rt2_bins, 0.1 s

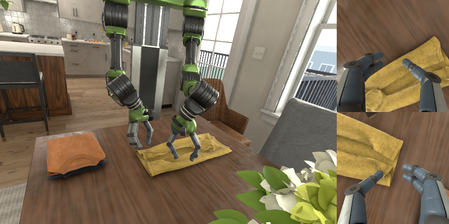R 589 -114 73, 46 14 -88, 60 -78 19, 42, tips 0 -30 146, 12 29 147, -12 29 146. L 688 24 79, 26 8 -96, -44 -88 -19, 41, tips 0 30 146, 12 -29 146, -12 -29 147. Base. Camera 1158 -210 465, -87 28 -39, 26 96 12

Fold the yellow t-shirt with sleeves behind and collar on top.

0 127 128 127 132 137 116 170 128 128 128 128 128 128 128 128 128 127 123 127 125 133 142 170 128 128 128 128 128 128 128 128 128 128 128 128
